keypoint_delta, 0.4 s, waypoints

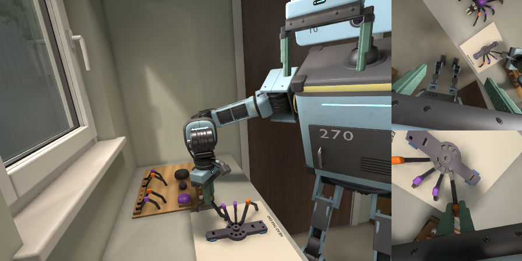R -2 409 602, 1 100 0, -57 1 -82, 11. L 233 18 406, 0 100 0, -74 0 68, 110. Base. Camera 1290, -3 27 96, 99 12 0

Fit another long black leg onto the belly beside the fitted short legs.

R507517495494500497502500503 L500500501
